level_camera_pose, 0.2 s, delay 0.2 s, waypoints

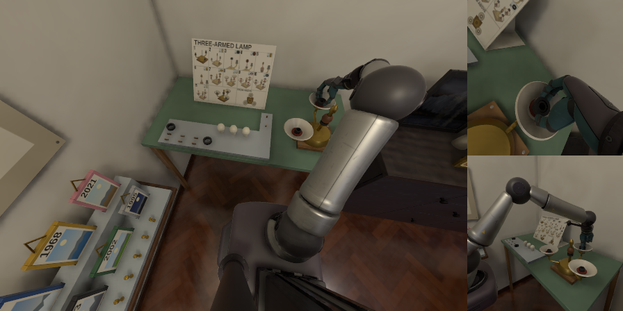R 430 520 611, 0 100 0, -23 0 97, 38, tips 15 20 124, 24 72 125, 6 72 125, -10 42 56, -21 41 51. Base. Camera 1427, 0 87 50, 100 0 0
R608630403500600500477500597038t500500500i500500500m500500500r500500500l500500500 B500500500

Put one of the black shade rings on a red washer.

R608630403500600500477500597040t500498500i500503500m500503500
